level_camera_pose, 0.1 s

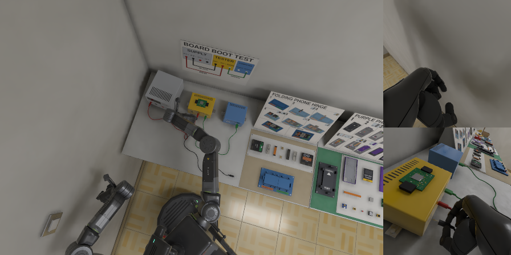R -1 1384 442, 8 95 31, 96 0 -27, 0, tips 17 35 106, 19 55 107, 7 45 63, -10 44 56, -22 42 51. L -465 1238 -16, -36 87 35, 70 1 71, 14, tips 17 -26 107, 17 -67 108, 7 -43 74, -10 -40 66, -22 -39 60. Base. Camera 1416, 0 97 26, 100 0 0
R500846360508595531596500473000t500500500i500500500m500500500r500500500l500500500 L384809246464587535570501571014t500500500i500500500m500500500r500500500l500500500 B500500500

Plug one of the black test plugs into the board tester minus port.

R500846361508595531596500473000t501507497i501492495l500499500 Lr500499499
